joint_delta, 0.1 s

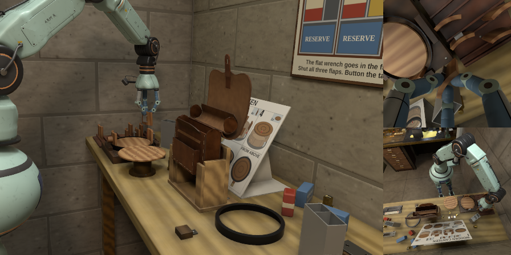R joints -22 38 79 -5 55 12, 531 219 132, 0 -2 -100, 97 22 0, 10, tips 0 -14 146, 12 8 145, -9 7 145. Torso joints 278. Base. Camera -121 -909 377, 60 77 -23, 79 -61 4

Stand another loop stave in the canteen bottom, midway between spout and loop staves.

R527429620499457297490t500503499i499499499m502497499 B500500500
